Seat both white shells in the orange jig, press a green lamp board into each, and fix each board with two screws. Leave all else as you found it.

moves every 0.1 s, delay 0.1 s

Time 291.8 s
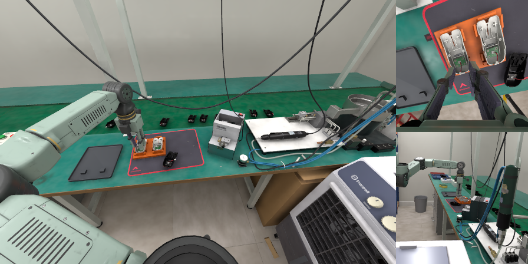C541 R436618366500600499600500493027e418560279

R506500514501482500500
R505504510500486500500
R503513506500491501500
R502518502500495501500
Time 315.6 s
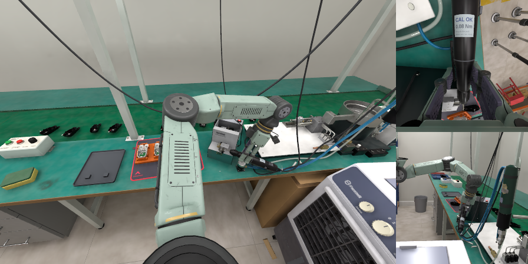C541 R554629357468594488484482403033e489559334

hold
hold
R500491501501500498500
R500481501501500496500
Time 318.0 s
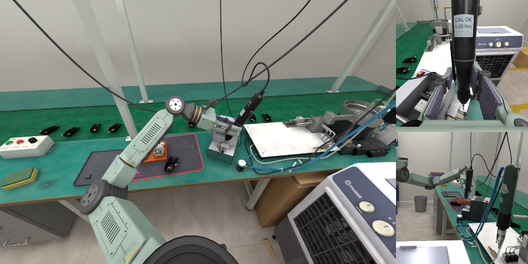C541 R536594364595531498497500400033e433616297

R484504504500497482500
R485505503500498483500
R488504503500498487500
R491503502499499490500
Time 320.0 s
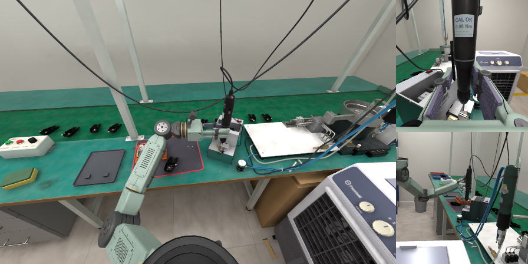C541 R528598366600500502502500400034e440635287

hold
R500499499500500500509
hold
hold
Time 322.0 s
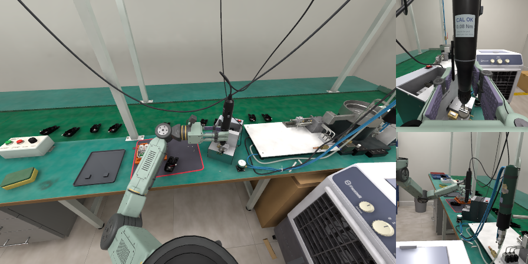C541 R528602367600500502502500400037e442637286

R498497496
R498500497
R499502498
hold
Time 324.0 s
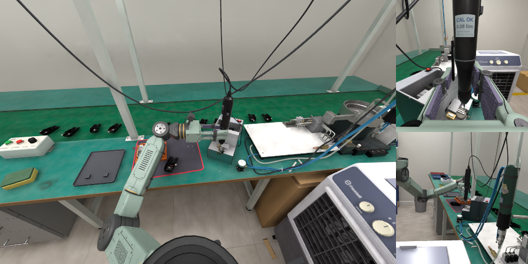C541 R525599365600500503503500400037e440636285

R454499498500486500500
R450501501500480500500
R451502504500477500500
R452502505500476500500
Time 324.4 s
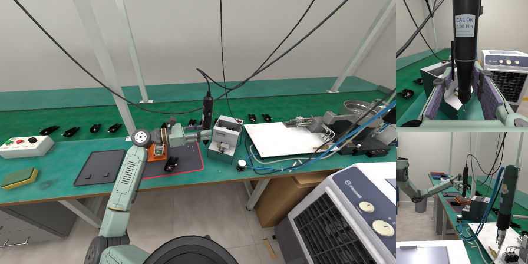C541 R504599365596500529529500404037e435640267

R453502505500476500500
R451502505500475500500
R452502505500476500500
R450502505500475499500
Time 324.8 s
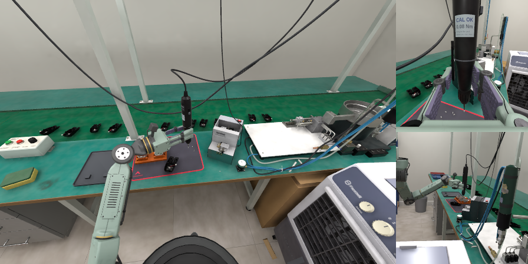C541 R487600367582501557557500418037e436644255

R451502504500476499500
R450502504500475500500
R452502504500476500500e506504475
R459508504500479500500e509506479
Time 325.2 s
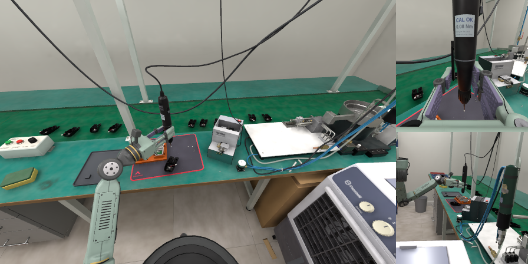C541 R464601369555500584584500445037e440648240

R468513503500483500500e513509484
R481517502500490500500e515511490
R492516500e513510494
R498510500500499500500e508506498
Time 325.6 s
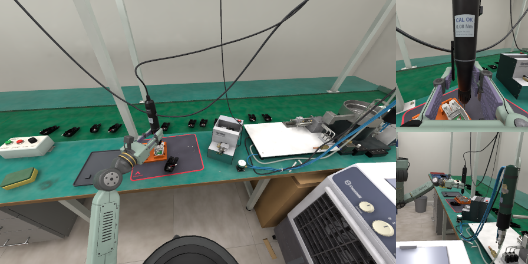C541 R455608369541500591591500459037e445652236

Re503502499
hold
hold
hold
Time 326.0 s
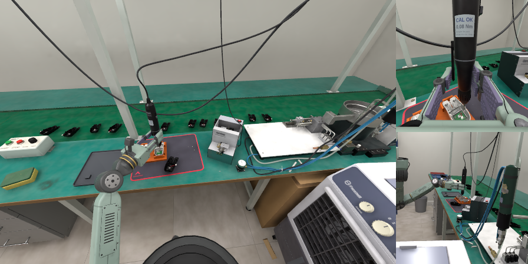C541 R455609369540501592592501460037e446652236

hold
hold
hold
hold
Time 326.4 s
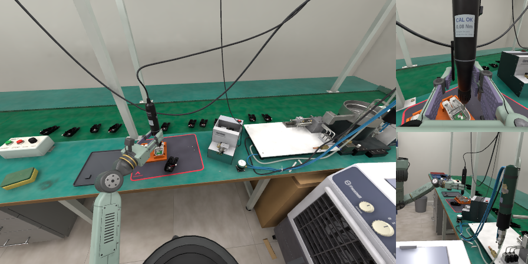C541 R455609369540501592592501460037e446652236

hold
hold
R500499500501500499500
hold
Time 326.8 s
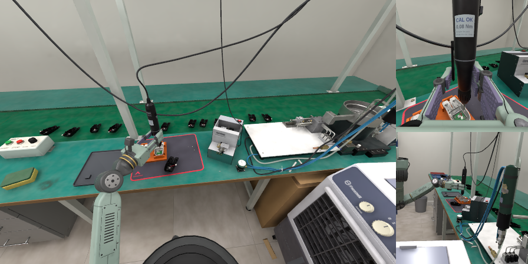C541 R455609369540501592592501460037e446652236

R500501500
R500507499
R501513499
R501512500
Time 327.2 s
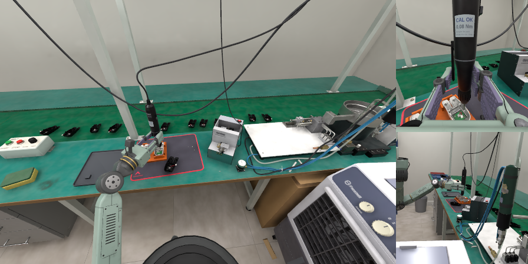C541 R455612369540500592592500460037e449654235

R500508500
hold
hold
hold
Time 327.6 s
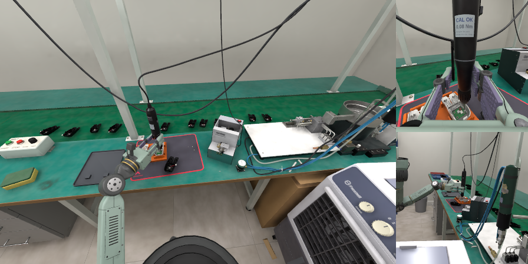C541 R455614369540499592592500460037e450655235

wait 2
R500499500
hold
R500498499
hold
R499499499
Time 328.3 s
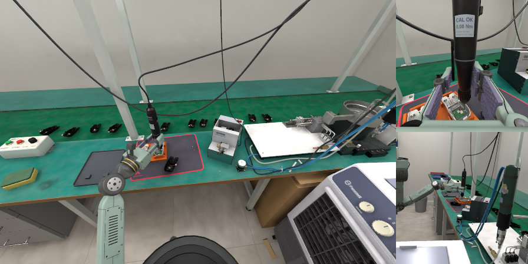C541 R455614369540500591591500460037e450655235

hold
R500501500
hold
hold
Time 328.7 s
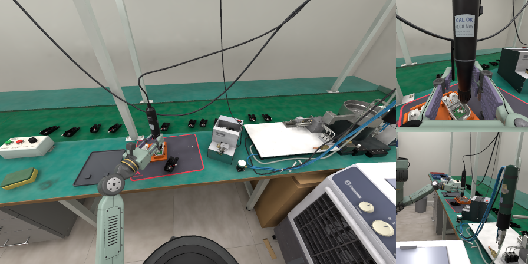C541 R455614369540500592592500460037e450655235

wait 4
R500500499500500499490
R501500498
R501500497
R501501498
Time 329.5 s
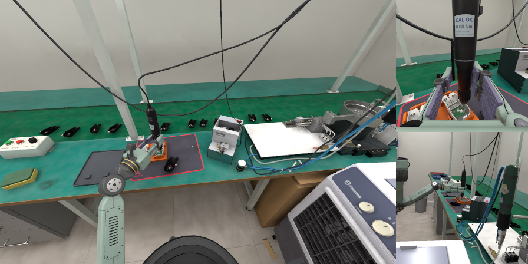C541 R455614369540499592592500460035e451655235

R500502498
R500502499
R500502499
R500502499
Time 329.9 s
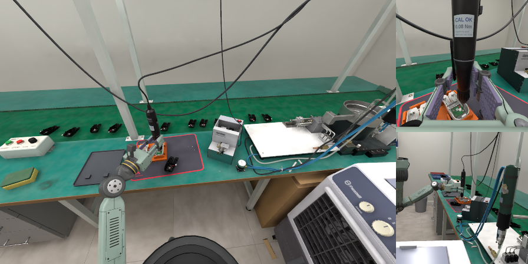C541 R455615368540499592592500460033e452656234

R500503500
R500503500
hold
hold
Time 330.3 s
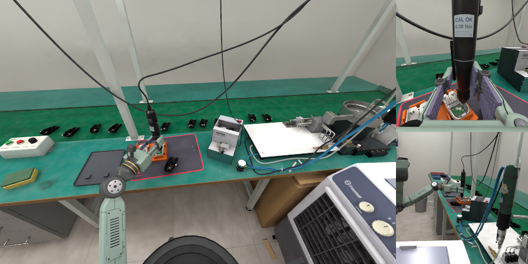C541 R455615368540499592592500460033e453656234

hold
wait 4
R500499501
R500495502499500500509
R500486502
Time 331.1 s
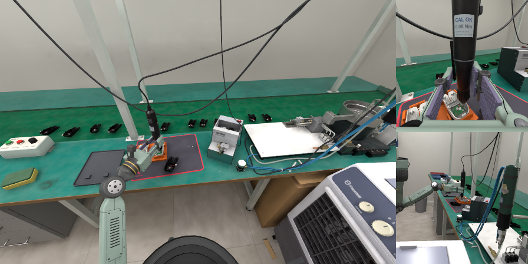C541 R455615368540500591591500460033e451655234

R501476501500500500500
R508468499500504500500
R517465498500509500500
R532474497501516500500
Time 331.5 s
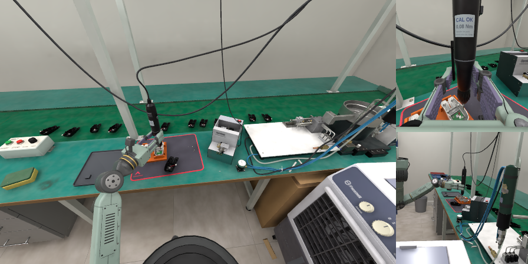C541 R458605369544501590590500456035e442649237

R542488496501521500500
R549496496500524499500
R548497495500524499500
R550496495500525500500
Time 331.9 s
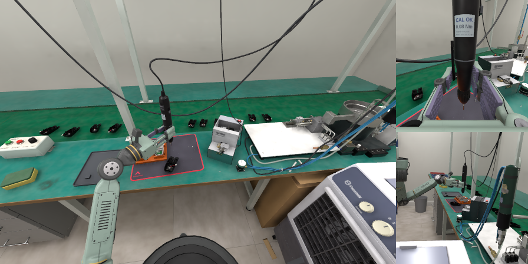C541 R475600367569501573573500431035e437645246

R547497495500524500500
R548497495499525500500
R548497495499525499500
R548496495500524500500
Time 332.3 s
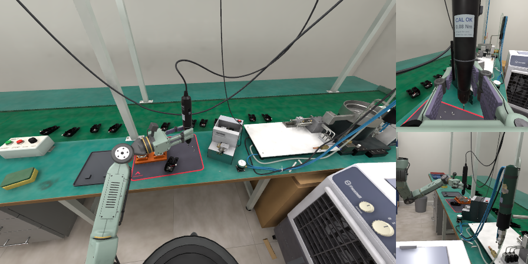C541 R492599365588502548548500412035e435642257

R548496495500524500500
R546496496499522500500
R542498497499519499500
R538500501500513499500
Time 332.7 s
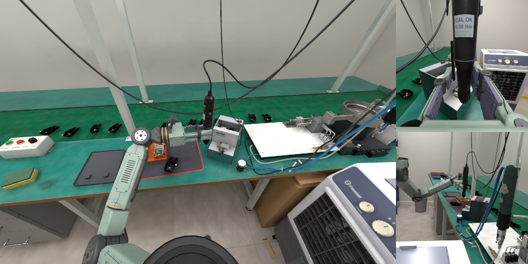C541 R514598363599502512512499401035e436636278

R533502505500507500500
R525503507500503500500
R518503506
R510501504
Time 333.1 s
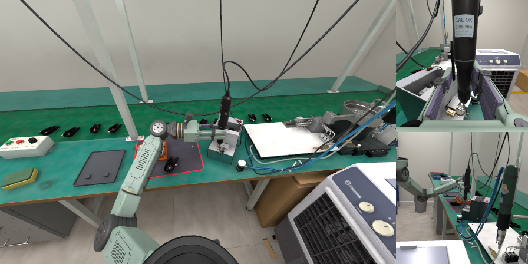C541 R526599365600502502502499400035e439635285

hold
R500499500
hold
hold
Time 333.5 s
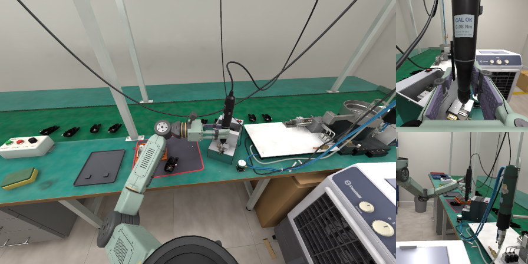C541 R528599366600502502502500400035e440635287

hold
hold
hold
hold
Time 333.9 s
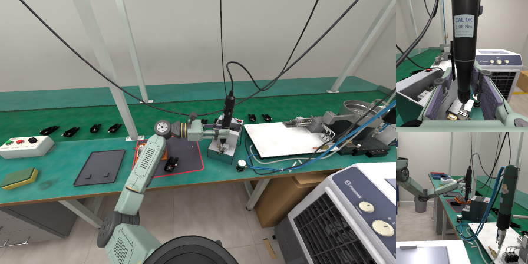C541 R528599366600502502502499400035e440635287

hold
hold
R500503501500500500508
R500506502
R501508502
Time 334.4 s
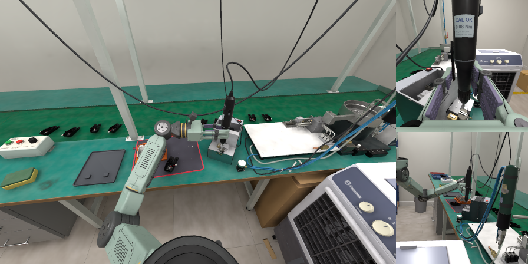C541 R528601367600502502502500400035e440635287

R501506501
R500504500
R499503500
hold
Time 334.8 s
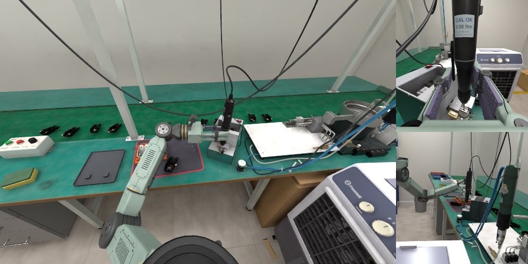C541 R528603367600502502502500400036e441636286

R500501500
R500498500
R500495499
R499495497
R498497495
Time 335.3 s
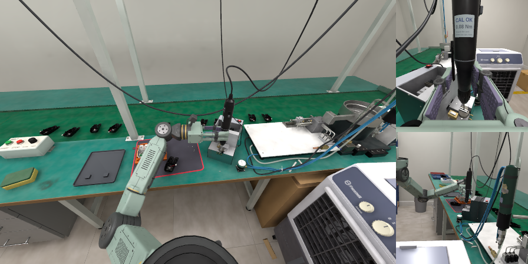C541 R528602367600502502502499400035e440636286

R498500496
R499502499
R500502500
R500500500
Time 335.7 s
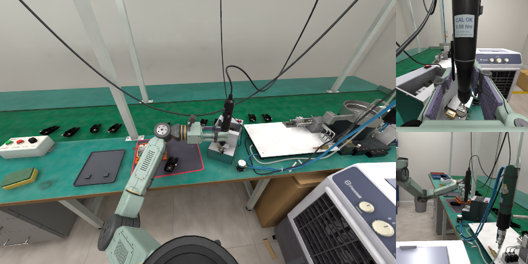C541 R528602366600502502502499400036e440637285

R500494500
R500488500
R500489500
hold
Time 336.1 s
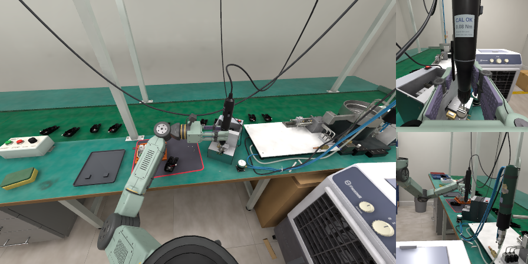C541 R528600365600502502502499400035e440636286

R500499500
hold
hold
hold
R489498497500499499500
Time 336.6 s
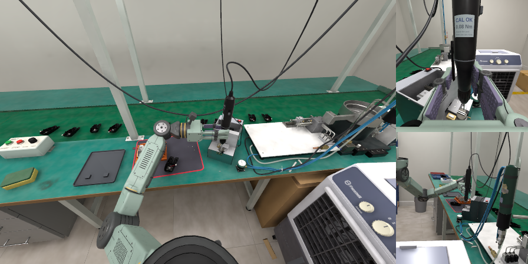C541 R528599365600502502502500400036e440635286

R476497495500498499500
R462497496501493499500e488503475
R453499499501487500500
R449501502500481500500
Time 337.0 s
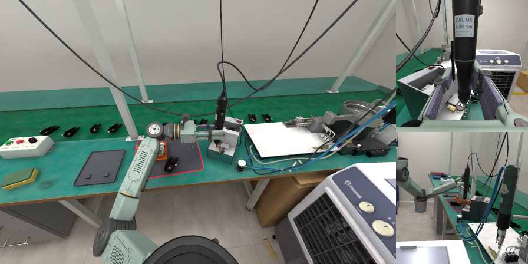C541 R517599364600501509509500400036e436637277

R447502505500477500500
R448502506500475500500
R447502507500475500500
R447501507500475500500
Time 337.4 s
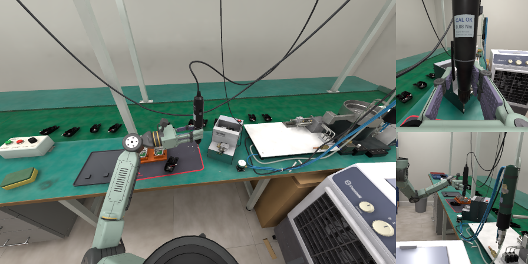C541 R495600366591501541541500409036e435642259

R447502507500475500500
R448502507500475500500
R446502507500475500500
R446501506500476500500
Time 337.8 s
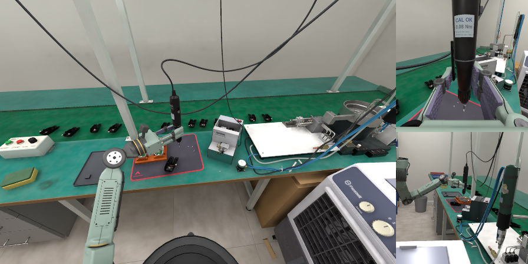C541 R473601369571501570570500429036e437645246

R448503506500476500500
R457508505501479500500
R466513503501484500500e510508485
R479517502500490499500
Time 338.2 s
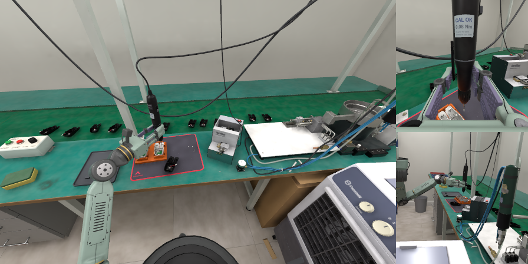C541 R455602371548501587587500451036e439646240

R491516501
R499510501500499500500
R500503500
hold
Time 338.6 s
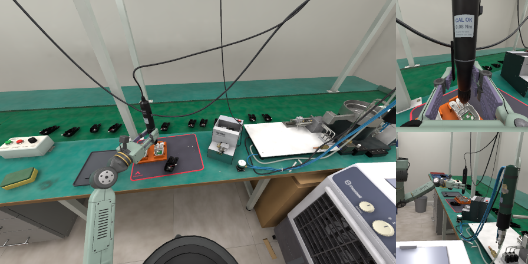C541 R450609372540501591592501460036e443650237

hold
hold
hold
hold
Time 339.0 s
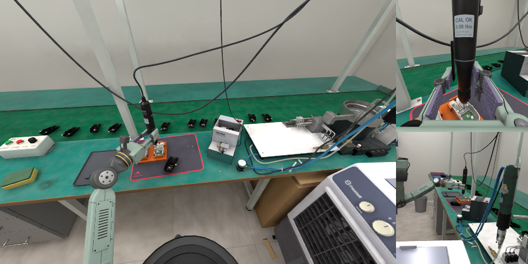C541 R450609372540501591591501460036e442649237

hold
hold
hold
hold
